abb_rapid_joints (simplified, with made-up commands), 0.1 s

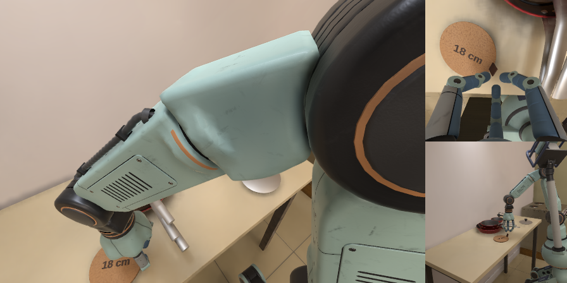R joints -37 0 124 -9 47 160, 272 211 65, 0 0 -100, -46 -89 0, 19, tips 0 -20 146, 14 8 145, -14 8 145. Torso joints 166. Base. Camera 47 162 571, 59 -42 -69, -58 -81 0
MoveAbsJ [-37.3,0.2,124.0,-8.8,47.4,160.0], v10, fine, tool0;
g_MoveTo 19.1;
Set_thumb [0.0,-20.2,145.6];
Set_index [14.0,7.8,145.1];
Set_middle [-14.2,8.2,145.0];
Set_torso [166.3];
Set_base [0.0,0.0,0.0];

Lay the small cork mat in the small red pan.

MoveAbsJ [-37.0,3.2,125.6,-9.3,42.5,161.3], v200, fine, tool0;
g_MoveTo 27.6;
Set_thumb [0.0,-21.3,147.0];
Set_index [19.0,11.2,146.8];
Set_middle [-19.1,11.2,146.8];
Set_base [-0.1,0.1,0.0];
